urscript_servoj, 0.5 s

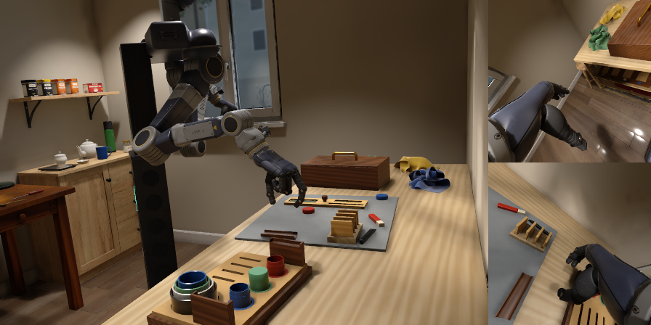R joints -24 -43 83 108 44 -61 0, 176 -563 139, 1 1 -100, 66 -75 0, 55, tips 15 12 124, 24 81 125, 6 82 125, -10 40 66, -22 39 60. L joints 39 7 6 141 19 -114 -18, 305 334 265, 0 0 -100, -97 -25 0, 96, tips 15 12 123, 21 -106 124, 4 -106 125, -13 -107 122, -28 -104 102. Torso joints 686. Base. Camera -220 -1501 432, 29 94 -18, 95 -31 -9
servoj([-0.4210, -0.7501, 1.4509, 1.8806, 0.7603, -1.0716, 0.0020]) # right
rq_move(109) # right
set_thumb([0.015, 0.012, 0.124]) # right
set_index([0.024, 0.081, 0.125]) # right
set_middle([0.006, 0.082, 0.125]) # right
set_ring([-0.010, 0.040, 0.066]) # right
set_little([-0.022, 0.039, 0.060]) # right
servoj([0.6730, 0.1220, 0.1116, 2.4671, 0.3286, -1.9945, -0.3097]) # left
rq_move(0) # left
set_thumb([0.015, 0.012, 0.123]) # left
set_index([0.021, -0.106, 0.124]) # left
set_middle([0.004, -0.106, 0.125]) # left
set_ring([-0.013, -0.107, 0.122]) # left
set_little([-0.028, -0.104, 0.102]) # left
set_torso([0.686])
set_base([0.000, 0.000, 0.0000])

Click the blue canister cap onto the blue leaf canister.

servoj([-0.4064, -0.5798, 1.1723, 2.0912, 0.4260, -1.1759, 0.2050]) # right
set_ring([-0.010, 0.041, 0.066]) # right
set_little([-0.021, 0.039, 0.060]) # right
set_base([0.000, 0.000, 0.0001])
